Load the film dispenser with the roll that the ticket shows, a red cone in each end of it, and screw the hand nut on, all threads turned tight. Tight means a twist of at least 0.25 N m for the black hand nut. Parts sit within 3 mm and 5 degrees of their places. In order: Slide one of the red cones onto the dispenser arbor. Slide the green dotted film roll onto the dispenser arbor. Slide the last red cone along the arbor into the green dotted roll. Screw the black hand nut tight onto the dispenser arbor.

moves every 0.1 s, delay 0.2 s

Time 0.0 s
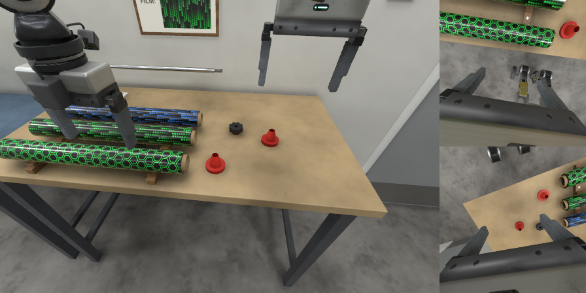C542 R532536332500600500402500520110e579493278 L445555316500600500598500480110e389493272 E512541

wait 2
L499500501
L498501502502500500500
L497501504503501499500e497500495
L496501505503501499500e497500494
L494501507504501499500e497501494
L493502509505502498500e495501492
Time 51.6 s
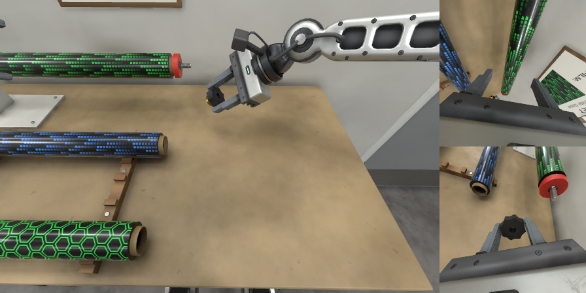C551 R494569346420558515480450584049e595522296 L396542342544561566501426568084e369527236 E500551

R500491515506493516500
R500491515507493516500
R500491514507494516500
R500490514507494516500
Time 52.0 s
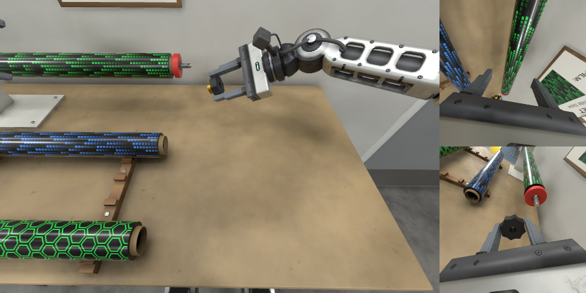C551 R494565353407536511485438577049e595540295 L396542342544561566501426568084e369527236 E500551

R501490514507494516500
R501490514507494516500
R499491513506494515500
R495492512506495513500
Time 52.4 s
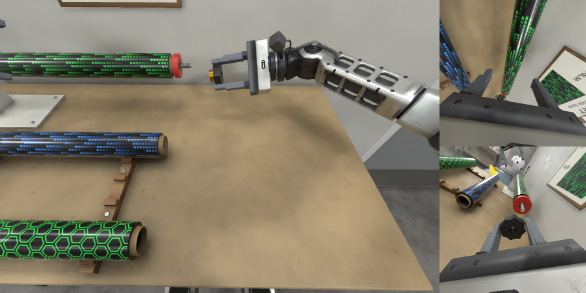C551 R494561358401514505494429570049e589552296 L396542342544561566501426568084e369527236 E500551

R486495508504497509500
R478497503e481502508
R479499501500500501500e487498506
R485499500
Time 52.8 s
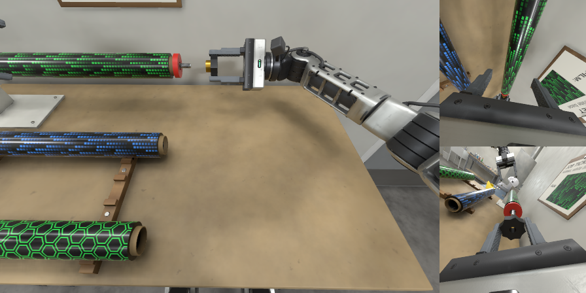C551 R489559362400500500500425566049e579556298 L396542342544561566501426568084e369527236 E500551

R493500500
hold
hold
R500500500
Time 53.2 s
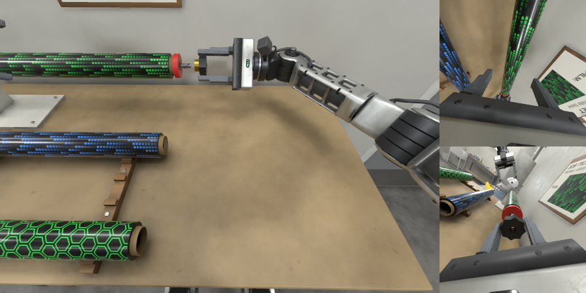C551 R485559362400500501501425566049e576556299 L396542342544561566501426568084e369527236 E500551

R498500500
R496500500
R495501500
R494501500
R494500500
R495500500
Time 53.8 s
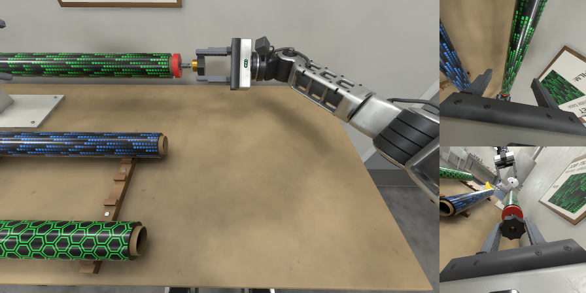C551 R483559362400500501500425566049e575556300 L396542342544561566501426568084e369527236 E500551

R495499500
R495499500
R494500500
R494500500
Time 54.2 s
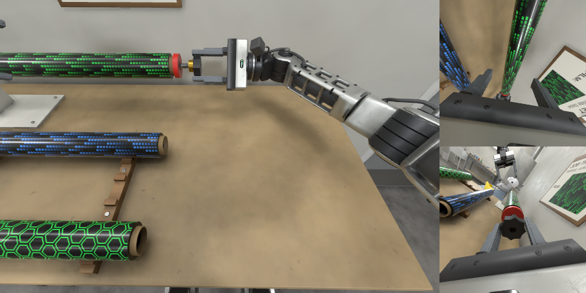C551 R481559362400500501500425566049e573556300 L396542342544561566501426568084e369527236 E500551

R495500500
R495500500
R495500500
R495500500
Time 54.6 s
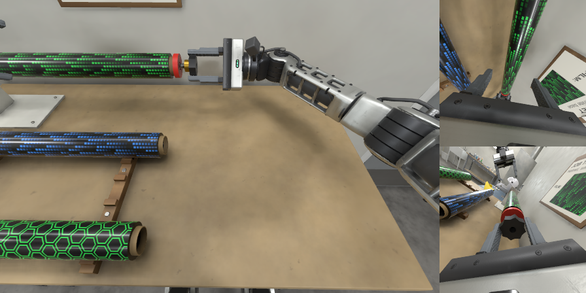C551 R478559362400500501500425566049e571556301 L396542342544561566501426568084e369527236 E500551

R495500500
R494500500
R499500500
hold
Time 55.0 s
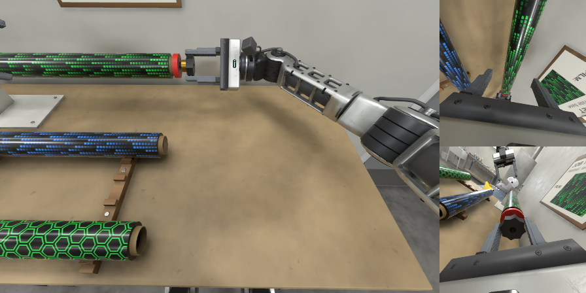C551 R477559362400500501500425566049e570556301 L396542342544561566501426568084e369527236 E500551

hold
R499500500
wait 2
R499500500477500500500
R499500500454500501500
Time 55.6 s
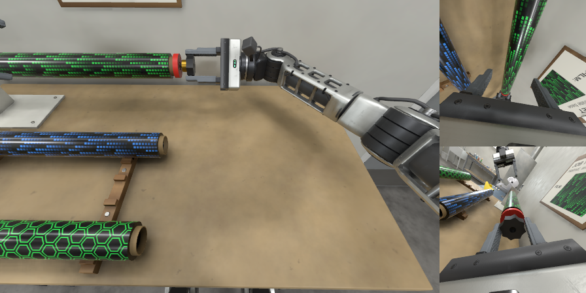C551 R477559362400500501500425566049e571556301 L396542342544561566501426568084e369527236 E500551

R499500500446500501500
R499500500445500501500
R499500500445500501500
R499500500445500501500e502488504
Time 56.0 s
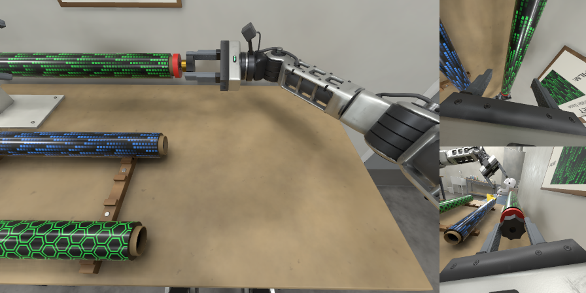C551 R477559362400500501501481598049e572553302 L396542342544561566501426568084e369527236 E500551

R498500500445500501500
R498500500445500501500
R498500500445500501500
R498500500445500501500
